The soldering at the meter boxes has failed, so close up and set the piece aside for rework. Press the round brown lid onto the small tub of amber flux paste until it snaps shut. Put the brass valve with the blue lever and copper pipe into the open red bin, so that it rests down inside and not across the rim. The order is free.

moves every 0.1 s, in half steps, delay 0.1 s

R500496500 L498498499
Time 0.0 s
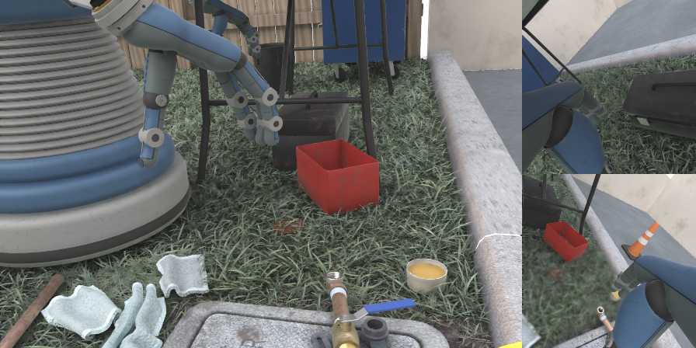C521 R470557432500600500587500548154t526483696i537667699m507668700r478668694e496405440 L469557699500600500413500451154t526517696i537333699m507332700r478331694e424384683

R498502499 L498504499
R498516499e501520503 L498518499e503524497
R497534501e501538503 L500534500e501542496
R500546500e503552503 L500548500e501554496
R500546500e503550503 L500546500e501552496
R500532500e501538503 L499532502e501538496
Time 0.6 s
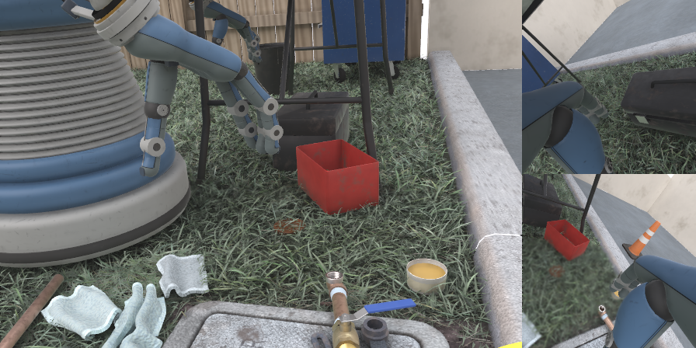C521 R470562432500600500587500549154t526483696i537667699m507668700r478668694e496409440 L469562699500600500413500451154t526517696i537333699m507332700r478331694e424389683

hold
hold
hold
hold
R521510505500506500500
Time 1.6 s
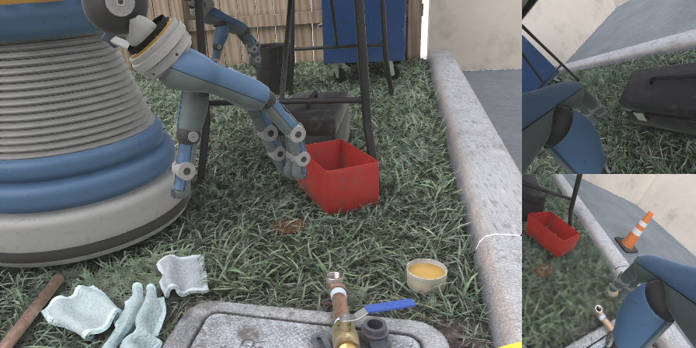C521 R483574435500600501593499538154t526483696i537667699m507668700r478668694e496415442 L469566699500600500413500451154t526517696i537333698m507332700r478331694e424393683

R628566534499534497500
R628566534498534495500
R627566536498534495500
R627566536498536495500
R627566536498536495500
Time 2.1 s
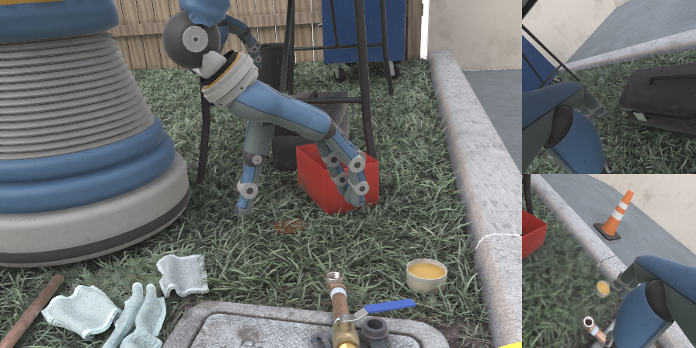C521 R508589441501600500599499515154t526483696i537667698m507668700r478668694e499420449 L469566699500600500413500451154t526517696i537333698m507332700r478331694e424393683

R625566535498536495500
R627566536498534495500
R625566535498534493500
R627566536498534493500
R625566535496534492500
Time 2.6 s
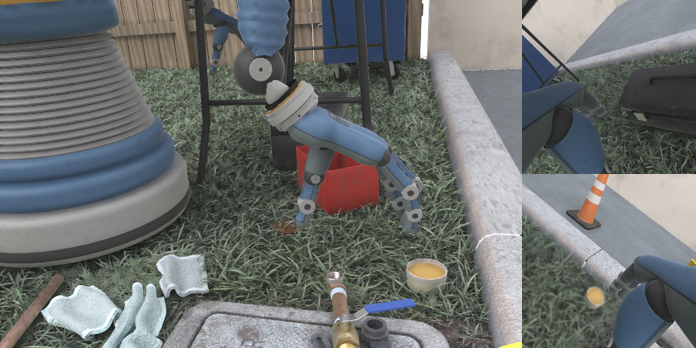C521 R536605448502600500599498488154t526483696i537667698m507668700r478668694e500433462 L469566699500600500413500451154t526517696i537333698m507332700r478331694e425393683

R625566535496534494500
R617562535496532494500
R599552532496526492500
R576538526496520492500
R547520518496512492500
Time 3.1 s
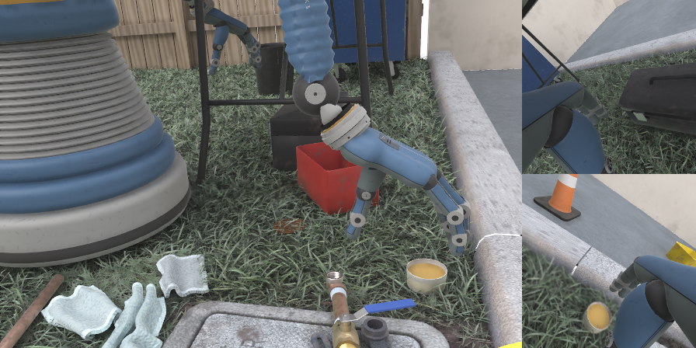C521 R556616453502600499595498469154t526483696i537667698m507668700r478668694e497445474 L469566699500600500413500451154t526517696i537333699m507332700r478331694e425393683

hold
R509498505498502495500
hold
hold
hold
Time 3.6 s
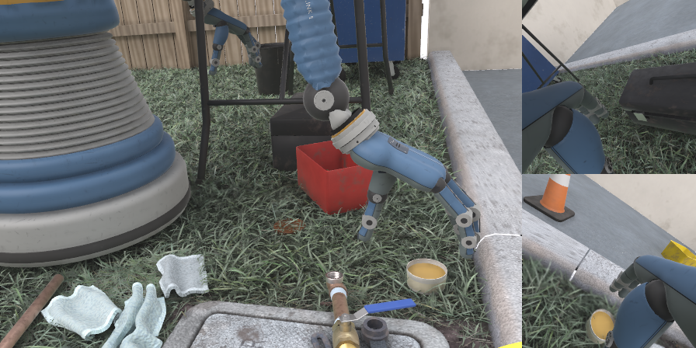C521 R561619455505600498594495465154t526483696i537667698m507668700r478668694e495451479 L469566699500600500413500451154t526517696i537333699m507332700r478331694e424393683

hold
hold
R499494497
R497492497
R497490497
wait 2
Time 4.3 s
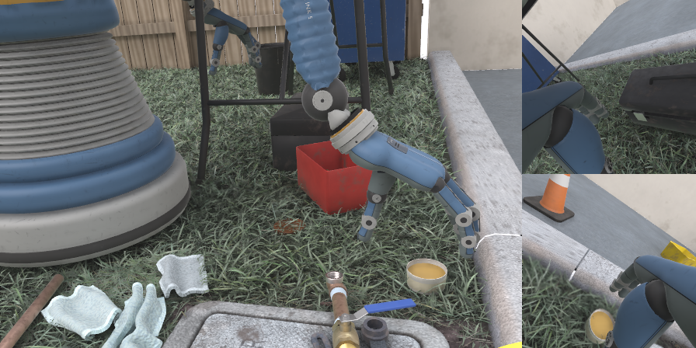C521 R561618455505600498594495465154t526483696i537667698m507668700r478668694e495451479 L469566699500600500413500451154t526517696i537333699m507332700r478331694e424393683

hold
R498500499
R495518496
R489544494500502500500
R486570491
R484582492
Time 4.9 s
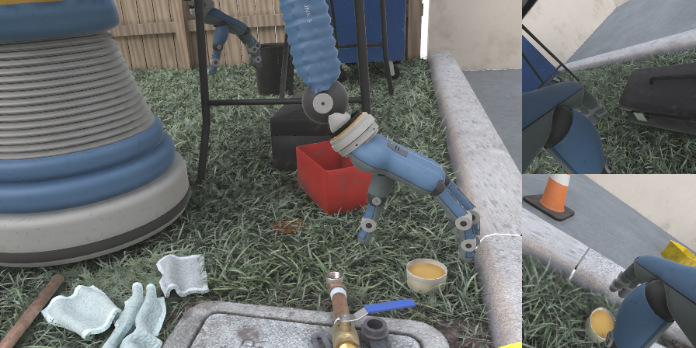C521 R560621454504600498594495465154t526483696i537667698m507668700r478668694e494454479 L469566699500600500413500451154t526517696i537333699m507332700r478331694e424393683

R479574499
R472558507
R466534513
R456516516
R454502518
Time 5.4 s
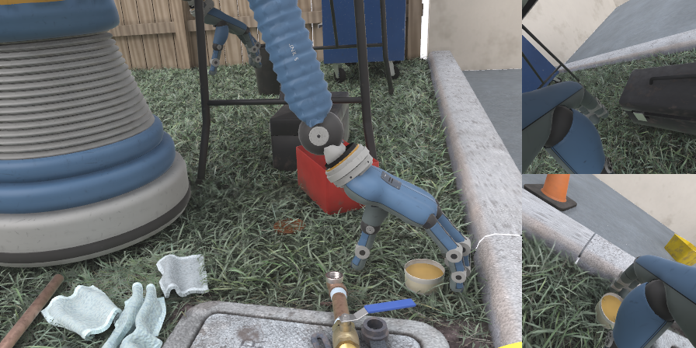C521 R556636454504600498593496464154t526483696i537667698m507668700r478668694e479472481 L469566699500600500413500451154t526517696i537333698m507332700r478331694e424393683

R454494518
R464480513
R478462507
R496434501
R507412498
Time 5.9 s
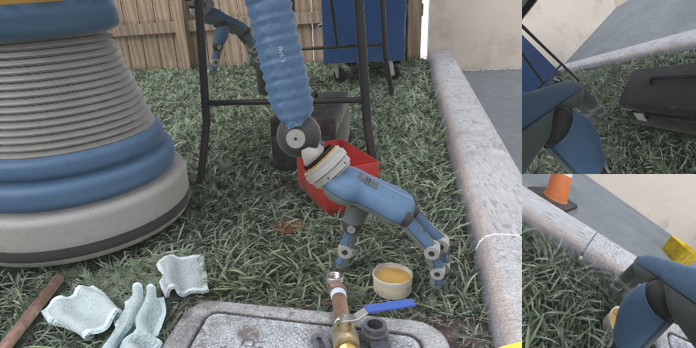C521 R549634457506600497593493464154t526483696i537667698m507668700r478668694e484467482 L469566699500600500413500451154t526517696i537333699m507332700r478331694e424393683

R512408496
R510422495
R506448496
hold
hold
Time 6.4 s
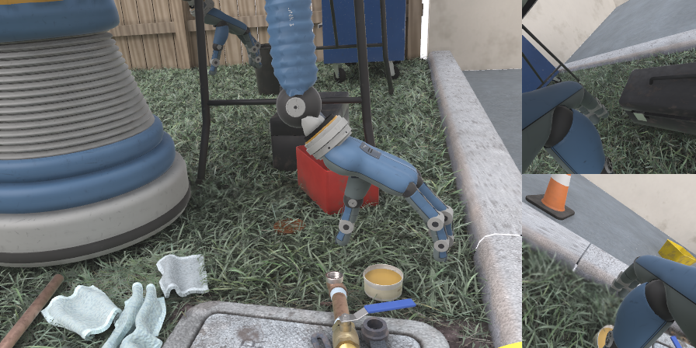C521 R550620456506600497593493464154t526483696i537667698m507668700r478668694e496450480 L469566699500600500413500451154t526517696i537333698m507332700r478331694e424393683

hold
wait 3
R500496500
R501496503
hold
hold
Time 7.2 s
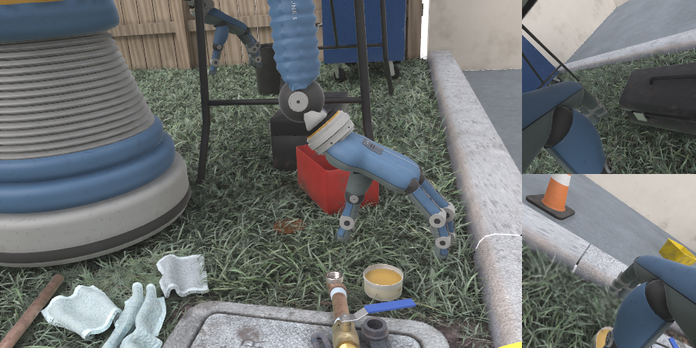C521 R550619456505600498593495464154t526483696i537667698m507668700r478668694e497449480 L469566699500600500413500451154t526517696i537333699m507332700r478331694e424393683

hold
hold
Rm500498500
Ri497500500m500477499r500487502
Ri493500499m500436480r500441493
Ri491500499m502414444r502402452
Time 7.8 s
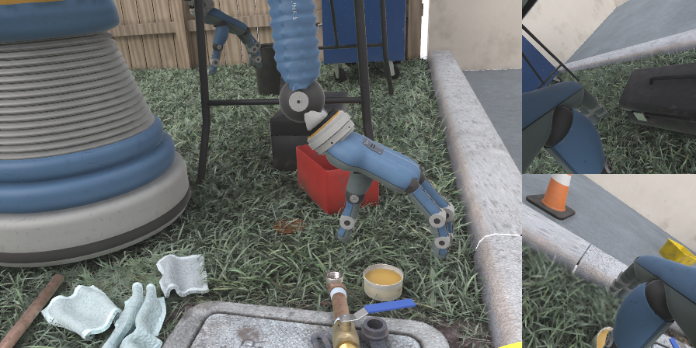C521 R551619457505600498593495464152t526483696i535667698m507654699r478661695e497449480 L469566699500600500413500451154t526517696i537333698m507332700r478331694e424393683

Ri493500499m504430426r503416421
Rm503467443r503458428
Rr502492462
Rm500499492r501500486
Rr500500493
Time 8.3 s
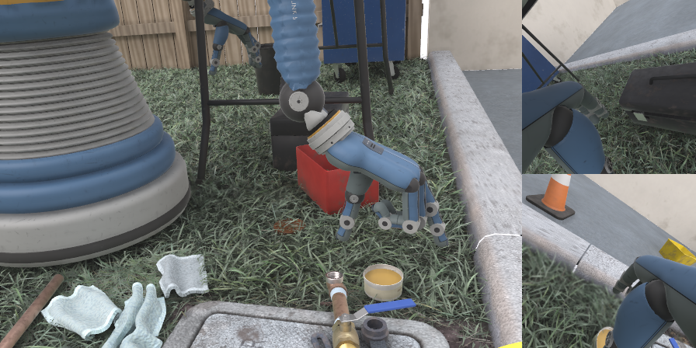C521 R551619457505600498593495464110t527482696i527667697m510570622r481564613e497448480 L469566699500600500413500451154t526517696i537333699m507332700r478331694e424393683

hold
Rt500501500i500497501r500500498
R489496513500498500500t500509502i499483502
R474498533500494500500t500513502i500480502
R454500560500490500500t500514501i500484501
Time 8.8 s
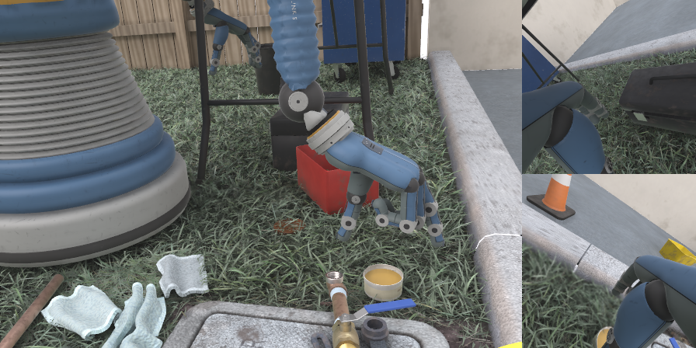C521 R550619457505600498593495465101t526486697i526656699m510570620r481564607e497448480 L469566699500600500413500451154t526517696i537333699m507332700r478331694e424393683

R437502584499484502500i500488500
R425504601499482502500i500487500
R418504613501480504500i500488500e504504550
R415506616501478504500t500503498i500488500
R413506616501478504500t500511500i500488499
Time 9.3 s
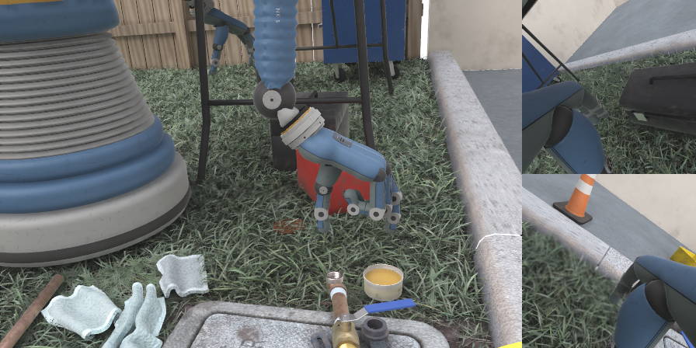C521 R537620475504600498597495475078t526499698i527634700m510570620r482564607e498448487 L469566699500600500413500451154t526517696i537333698m507332700r478331694e424393683

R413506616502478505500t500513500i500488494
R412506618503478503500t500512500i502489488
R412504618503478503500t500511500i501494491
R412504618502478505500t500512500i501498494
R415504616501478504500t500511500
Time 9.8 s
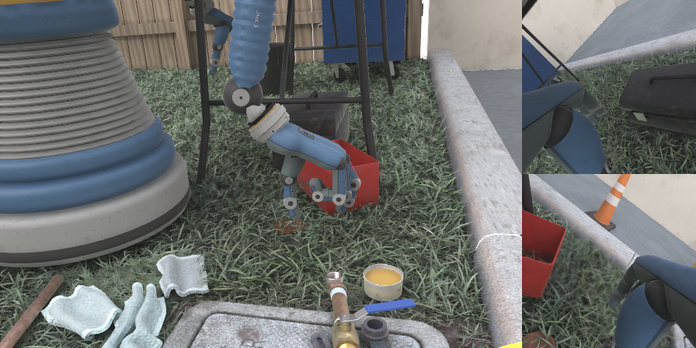C521 R520621497503600499599497489052t527516698i528617689m510570620r482564607e498449499 L469566699500600500413500451154t526517696i537333699m507332700r478331694e424393683

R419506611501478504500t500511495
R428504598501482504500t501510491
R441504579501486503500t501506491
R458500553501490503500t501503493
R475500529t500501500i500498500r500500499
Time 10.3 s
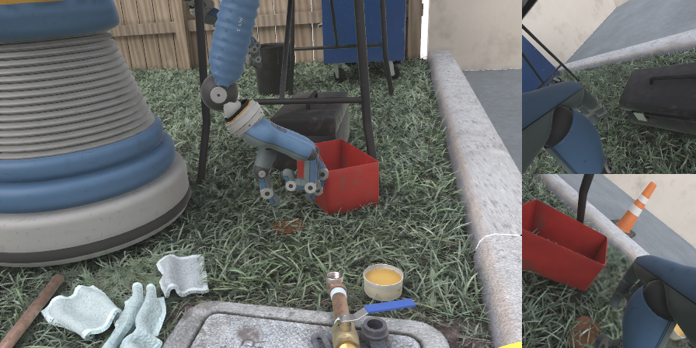C521 R506622517501600499600499502036t528532689i528617687m510570620r482564607e495452512 L469566699500600500413500451154t526517696i537333699m507332700r478331694e425393683

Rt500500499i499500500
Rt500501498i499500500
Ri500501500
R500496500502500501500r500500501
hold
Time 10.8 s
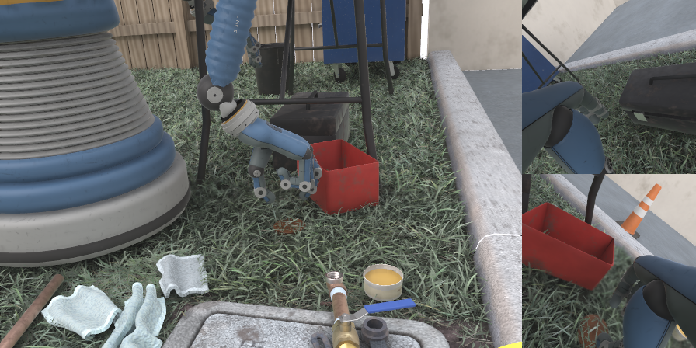C521 R504623519500600499600500504035t528533686i528617688m510570620r482564606e494453514 L469566699500600500413500451154t526517696i537333698m507332700r478331694e425393683

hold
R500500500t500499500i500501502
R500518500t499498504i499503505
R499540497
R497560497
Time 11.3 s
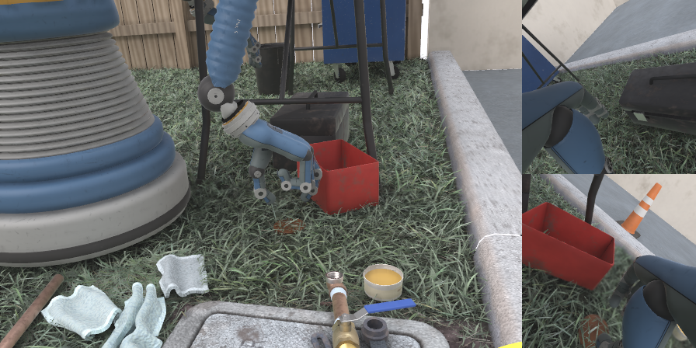C521 R504624519500600500600500504038t528532688i528620691m510570620r482564607e494453514 L469566699500600500413500451154t526517696i537333698m507332700r478331694e425393683

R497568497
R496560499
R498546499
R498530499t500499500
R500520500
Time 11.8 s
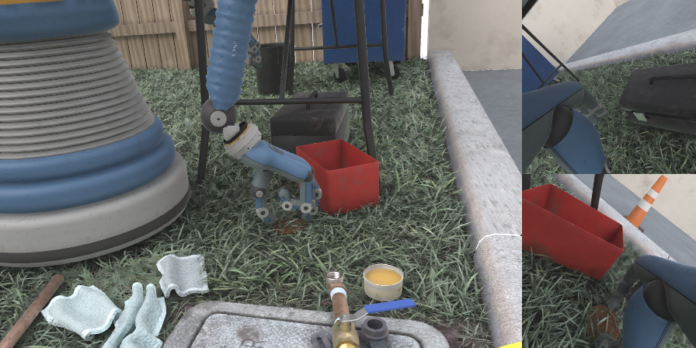C521 R503637519499600500600501504038t527531690i527620693m510570620r482564607e486464513 L469566699500600500413500451154t526517696i537333699m507332700r478331694e425393683

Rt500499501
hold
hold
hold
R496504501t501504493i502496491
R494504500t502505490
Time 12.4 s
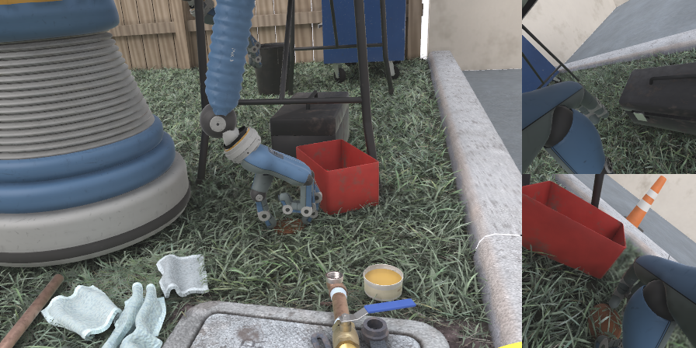C521 R504638519501600500600499504039t527530691i527619692m510570620r482564607e484466513 L469566699500600500413500451154t526517696i537333698m507332700r478331694e425393683

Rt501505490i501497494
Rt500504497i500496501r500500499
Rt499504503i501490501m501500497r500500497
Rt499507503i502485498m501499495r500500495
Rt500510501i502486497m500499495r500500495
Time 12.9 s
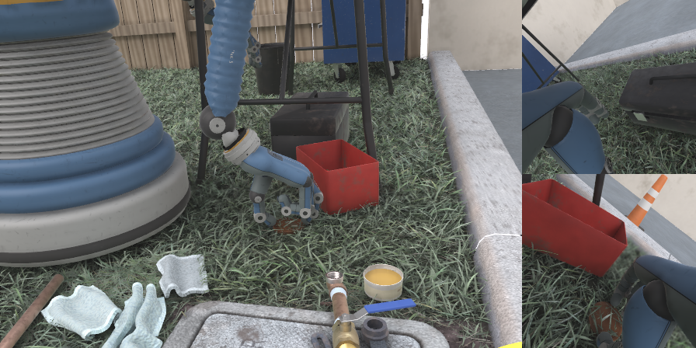C521 R503639519500600500600500504037t529533684i528620687m510570619r482565606e484467513 L469566699500600500413500451154t526517696i537333698m507332700r478331694e425393683

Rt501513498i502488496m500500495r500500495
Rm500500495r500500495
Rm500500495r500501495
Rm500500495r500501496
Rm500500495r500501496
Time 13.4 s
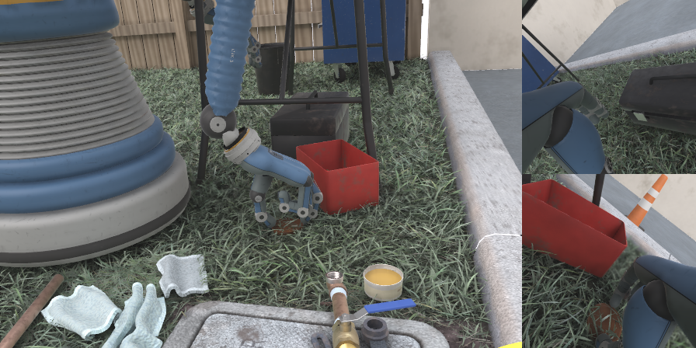C521 R503639519500600500600500504036t528532687i529617686m511570611r482565598e484466513 L469566699500600500413500451154t526517696i537333698m507332700r478331694e425393683

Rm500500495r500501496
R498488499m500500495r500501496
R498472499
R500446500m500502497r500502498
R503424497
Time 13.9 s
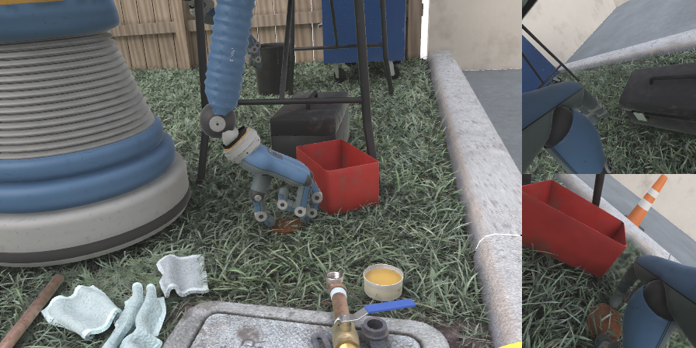C521 R503638519500600500600500504036t528532687i529617686m511570603r481567592e485466513 L469566699500600500413500451154t526517696i537333698m507332700r478331694e425393683

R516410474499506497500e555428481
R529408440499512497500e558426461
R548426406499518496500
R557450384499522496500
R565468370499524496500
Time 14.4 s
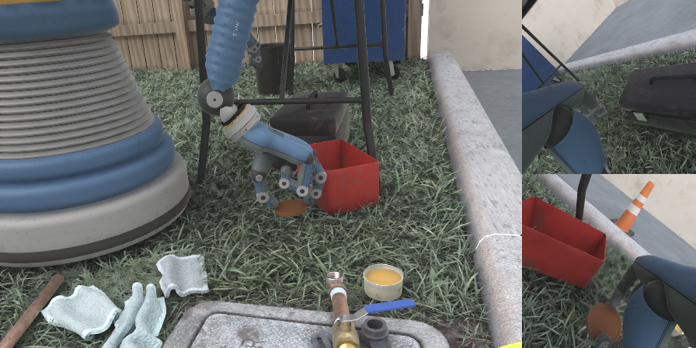C521 R506623512502600499600498499037t528532687i529617686m511572601r481568591e495453509 L469566699500600500413500451154t526517696i537333699m507332700r478331694e425393683

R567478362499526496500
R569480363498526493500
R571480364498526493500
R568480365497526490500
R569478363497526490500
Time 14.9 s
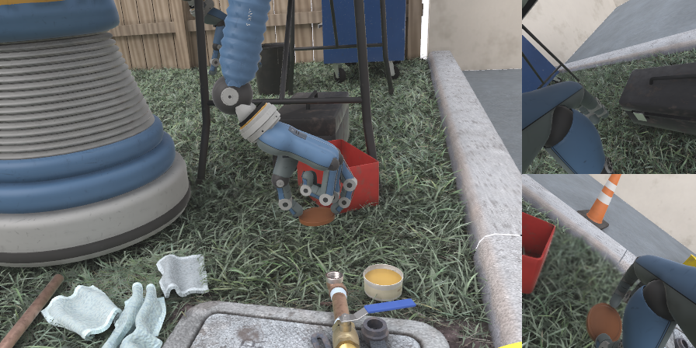C521 R520618486505600498598495482037t528532687i529617686m511572601r481568591e498449494 L469566699500600500413500451154t526517696i537333698m507332700r478331694e424393683

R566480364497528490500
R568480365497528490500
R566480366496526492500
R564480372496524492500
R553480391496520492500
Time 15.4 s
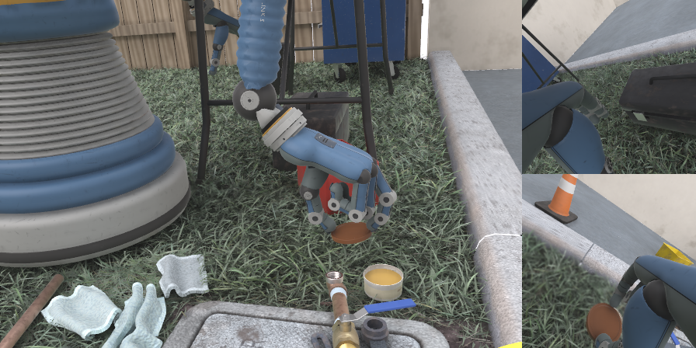C521 R534616460510599496593490464037t528532687i529617686m511572601r481568591e498447481 L469566699500600500413500451154t526517696i537333698m507332700r478331694e424393683

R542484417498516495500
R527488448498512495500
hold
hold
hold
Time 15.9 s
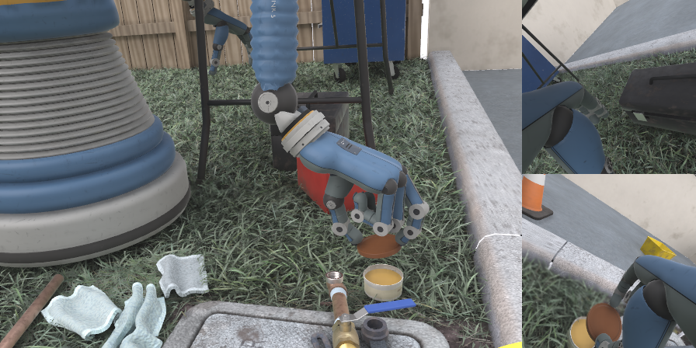C521 R542613443512599494588487455037t528532687i529617686m511572601r481568591e497446474 L469566699500600500413500451154t526517696i537333698m507332700r478331694e424393683

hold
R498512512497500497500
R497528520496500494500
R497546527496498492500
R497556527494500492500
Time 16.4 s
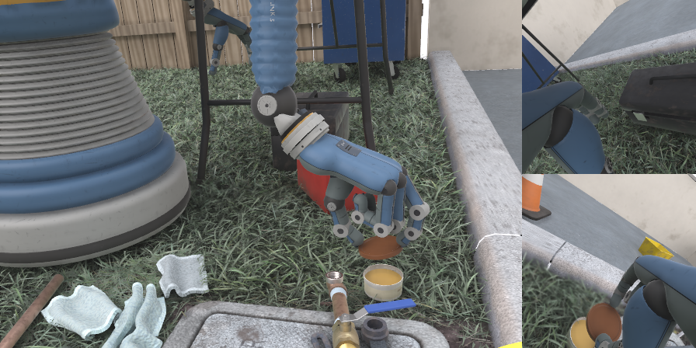C521 R542615444513599493588485454037t528532687i529617686m511572601r481568591e496449476 L469566699500600500413500451154t526517696i537333698m507332700r478331694e424393683

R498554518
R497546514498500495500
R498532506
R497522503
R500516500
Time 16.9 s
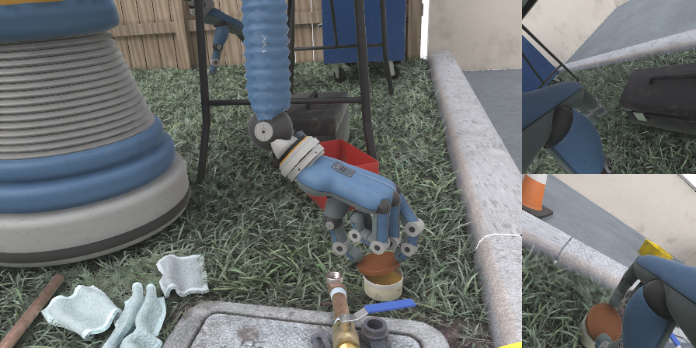C521 R542626447517598491587481455037t528532687i529617686m511572601r481568591e489461481 L469566699500600500413500451154t526517696i537333698m507332700r478331694e424393683

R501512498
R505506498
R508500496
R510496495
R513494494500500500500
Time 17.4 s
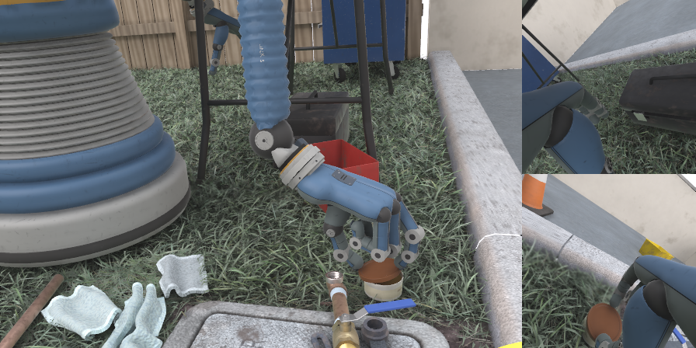C521 R543629447517598491587481455037t528532687i529617686m511572601r481568591e486465481 L469566699500600500413500451154t526517696i537333698m507332700r478331694e424393683

R511496493504500508500
R511498493506500513500
R510500495509500518500
R508502496510500520500
R508502496510500520500
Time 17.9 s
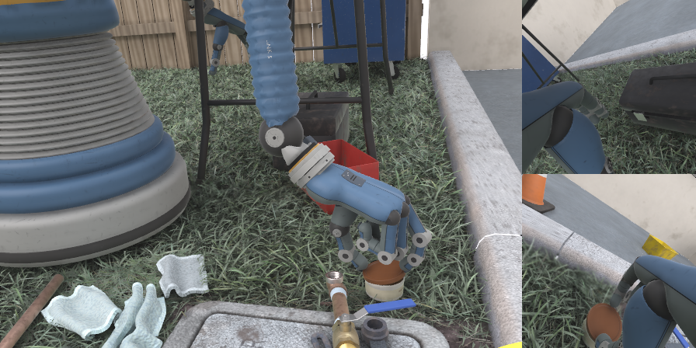C521 R545629446512599494588487455037t528532687i529617686m511572601r481568591e487463479 L469566699500600500413500451154t526517696i537333698m507332700r478331694e424393683

R506500496510500518500
R505498498
hold
R501496498501500503500
hold
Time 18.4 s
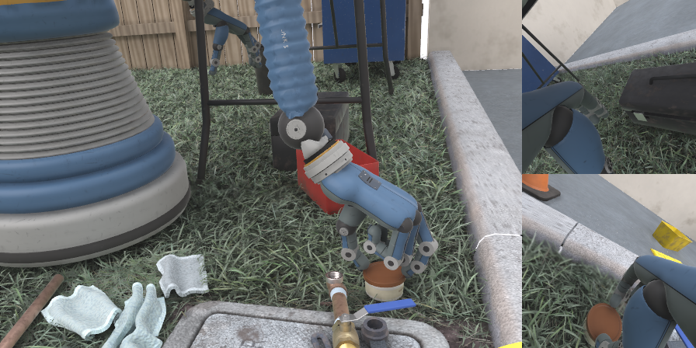C521 R545631446500600500589500454037t528532687i529617686m511572601r481568591e488461476 L469566699500600500413500451154t526517696i537333698m507332700r478331694e424393683

hold
R498494499
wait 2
R497502501
R496508501
R493514502
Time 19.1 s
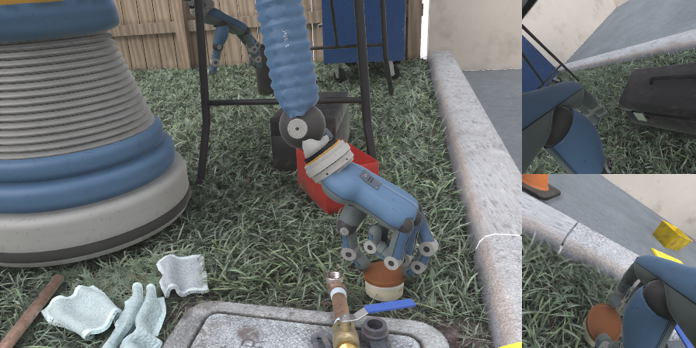C521 R545631446500600500589500454037t528532687i529617686m511572601r481568591e488461476 L469566699500600500413500451154t526517696i537333698m507332700r478331694e424393683

R493516502
R490520503
R490524503
R491524501
hold
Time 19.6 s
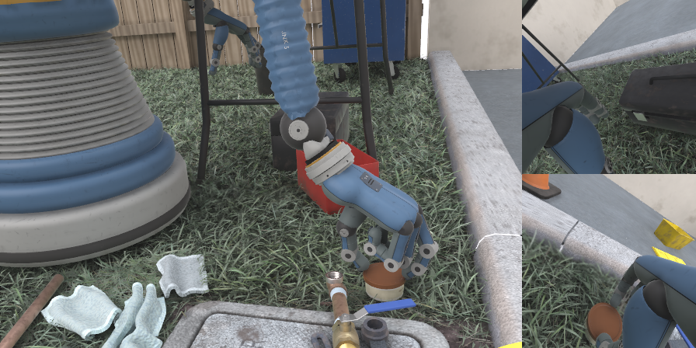C521 R545632446499600501589501454037t528532686i529619686m511572601r481568591e487462476 L469566699500600500413500451154t526517696i537333699m507332700r478331694e425393683

hold
hold
R491514501
R494504500
R496496501
R496488501
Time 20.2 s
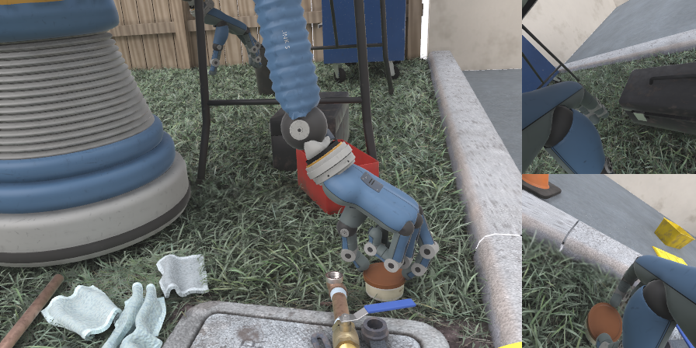C521 R545632446499600501589502454037t528532686i529619686m511572601r481568591e487462476 L469566699500600500413500451154t526517696i537333698m507332700r478331694e425393683

R497482501
R498478499
hold
hold
hold
